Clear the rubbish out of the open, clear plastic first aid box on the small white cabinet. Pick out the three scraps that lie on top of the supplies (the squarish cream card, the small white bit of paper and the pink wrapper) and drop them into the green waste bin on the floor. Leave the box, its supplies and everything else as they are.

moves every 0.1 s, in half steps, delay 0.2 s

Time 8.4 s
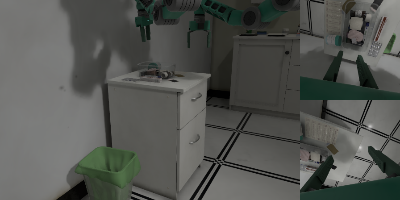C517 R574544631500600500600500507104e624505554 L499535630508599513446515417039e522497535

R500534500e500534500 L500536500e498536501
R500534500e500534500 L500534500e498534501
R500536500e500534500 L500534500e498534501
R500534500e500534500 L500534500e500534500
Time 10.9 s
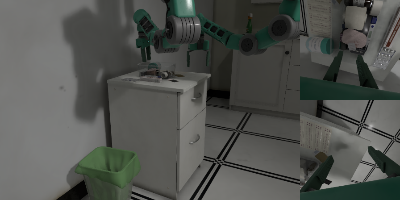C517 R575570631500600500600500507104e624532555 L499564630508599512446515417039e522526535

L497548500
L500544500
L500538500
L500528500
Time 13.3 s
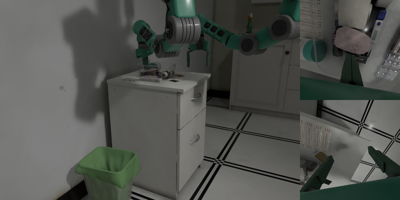C517 R575570631500600500600500507104e624532555 L498575630508599512447515417000e522530534

L500454500
L500454500
L500462500
L500472500
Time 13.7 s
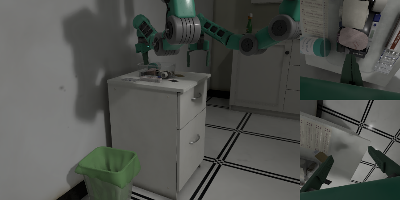C517 R574570631500600500600500507104e624532555 L498568630508599512447515417000e522528534

L500484500
hold
hold
hold
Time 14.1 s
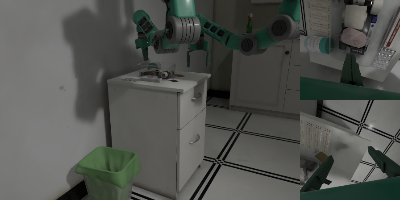C517 R575570631500600500600500507104e624532555 L498563630508599512447515417000e522526535

L500506500497496503513
L498516501491494505500
L497526503488494508500
L497532505487494509500
L498540504487492509500
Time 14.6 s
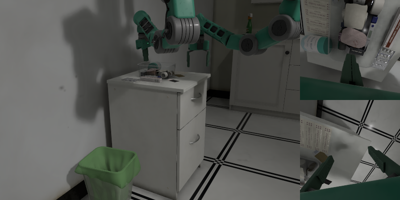C517 R574570631500600500600500507104e624532555 L498565630506599509448511415002e522526536

L498542504488492508500
L498542501490494506500
L498534501494496505500
L498524501497498503500
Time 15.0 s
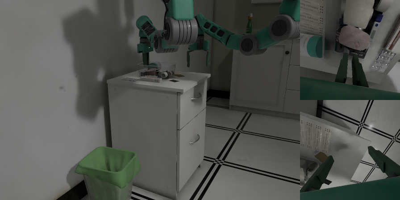C517 R575570631500600500600500507104e624532555 L497573631500600500453500412013e522526541

L499518498
hold
L500504500
hold
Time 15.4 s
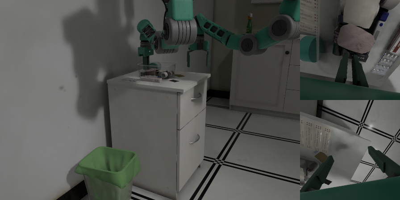C517 R575570631500600500600500507104e624532555 L497577630499600498453498412013e522527541

hold
L500500500
hold
L501502502
L503502503
L503504503
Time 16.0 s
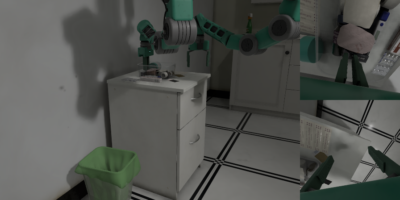C517 R575570631500600500600500507104e624532555 L497577631499600498453498412013e522527541

L501504504
L501506502
L500504500
L500504500
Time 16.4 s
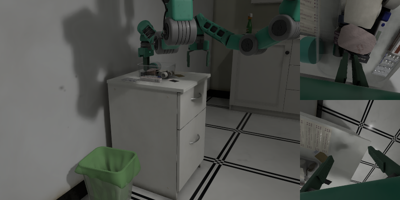C517 R575570631500600500600500507104e624532555 L498578631499600498453498412013e522527542

hold
L500502500
hold
L499504498
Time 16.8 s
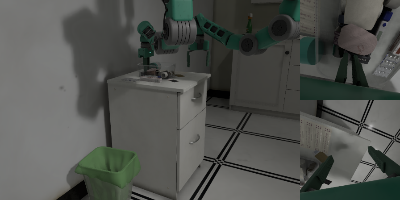C517 R575570631500600500600500507104e624532555 L498579631499600498453498412013e522527542

hold
L500500500
hold
hold
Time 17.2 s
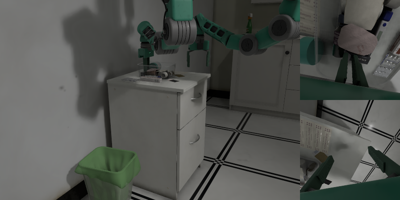C517 R575570631500600500600500507104e624532555 L498579631499600499453498412013e522527541

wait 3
L500500500500500500497
hold
L500500500500500500495
L501502502
L501502502500500500495
L503502503
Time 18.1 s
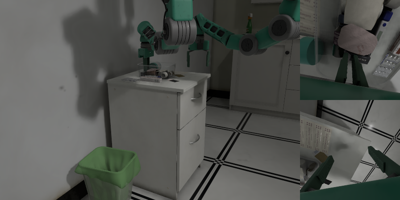C517 R575570631500600500600500507104e624532555 L498579631499600498453498412009e522527542

L503502503500500500495
L503502503
L501502504
L501500504
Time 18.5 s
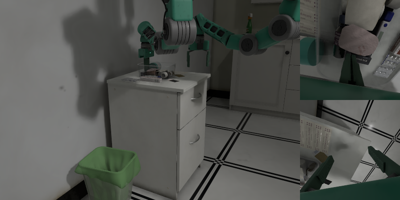C517 R574570631500600500600500507104e624532555 L498579632499600498453498412002e522527542

L501502504
L503502503
hold
hold
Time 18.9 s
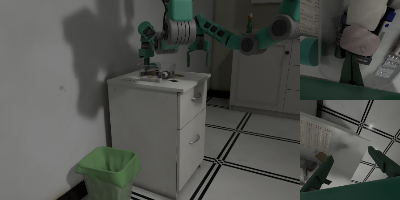C517 R574570631500600500600500507104e624532555 L498579633499600498453498412001e522527543

L502496499
L502488499
L502478499
L499470498
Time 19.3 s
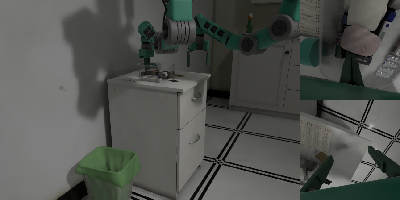C517 R574570631500600500600500507104e624532555 L498579632499600498453498412001e522527543

L500462497
L500454497
L502448496
L502440496
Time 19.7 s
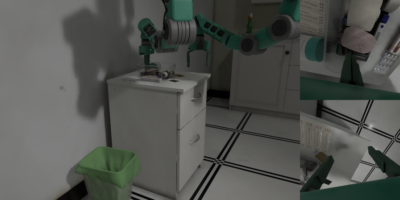C517 R574570631500600500600500507104e624532555 L499573632499600499453498412001e522525543

L505438496
L505440496
L503450497
L502456499
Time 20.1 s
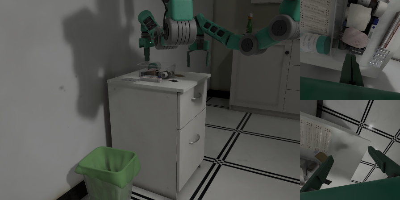C517 R574570631500600500600500507104e624532555 L499561631499600499453498412001e522520543

L502464499
L502472499
L502484499
hold
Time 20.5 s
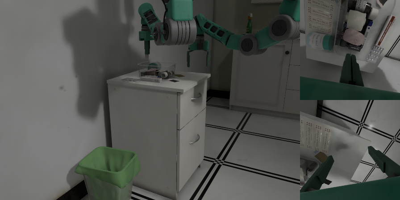C517 R574570631500600500600500507104e624532555 L499553631499600499453498412001e522516544

hold
hold
L494500490
L485502476
L473502460
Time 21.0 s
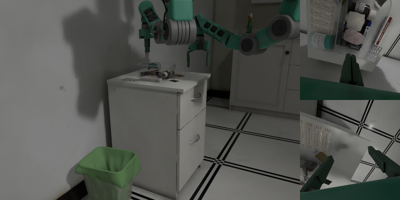C517 R575570631500600500600500507104e624532555 L500552631499600498453498412001e522516544

L463502448
L452502433
L444504419e500514445
Re500500500 L437506409e500524442
